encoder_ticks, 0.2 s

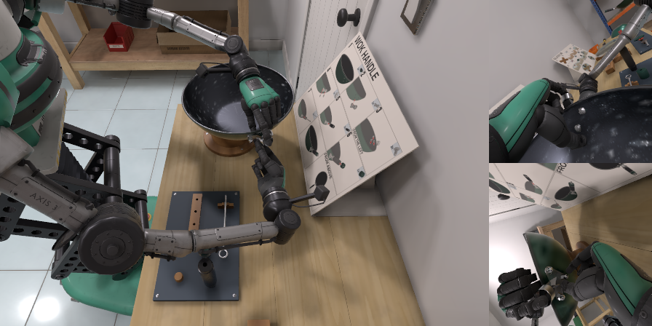R joints 35 28 -28 49 128 -83 40, 516 -146 109, -23 86 46, 50 51 -70, 6, tips 15 32 124, 16 62 126, 6 44 75, -10 40 66, -21 39 59. L joints 69 17 -78 70 123 -37 -65, 516 -148 142, 4 -50 -87, -7 86 -50, 55, tips 15 1 124, 15 -95 125, 6 -43 74, -10 -40 66, -22 -39 59. Torso joints 304. Base. Camera 341 -603 646, 17 60 -78, 96 -29 -1
2450,2370,1726,2603,3502,1109,2506,6,15,32,124,16,62,126,6,44,75,-10,40,66,-21,39,59,2828,2243,1156,2850,3448,1627,1305,55,15,1,124,15,-95,125,6,-43,74,-10,-40,66,-22,-39,59,304,0,0,2048

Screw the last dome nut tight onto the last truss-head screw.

2450,2370,1726,2603,3502,1109,2506,6,15,32,124,16,62,126,6,44,75,-10,40,66,-21,39,59,2830,2246,1156,2854,3447,1626,1308,54,15,1,124,15,-94,125,6,-43,74,-10,-40,65,-21,-39,59,304,0,0,2048
